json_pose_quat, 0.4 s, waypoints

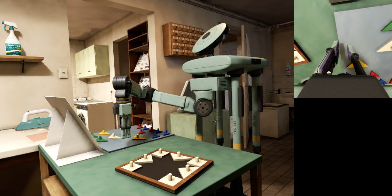R 745 -62 68, 1 1 -100, -8 -100 -1, 24. Base. Camera 1194 773 294, -58 -81 -6, -81 58 -5
{"arm": {"position": [0.745, -0.062, 0.068], "rotation": [0.003, -0.999, 0.042, -0.004], "gripper": 0.024}, "base": [0.000, 0.000, 0.000]}

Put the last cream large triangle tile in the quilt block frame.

{"arm": {"position": [0.722, -0.216, 0.065], "rotation": [-0.002, -0.993, 0.116, 0.000]}}
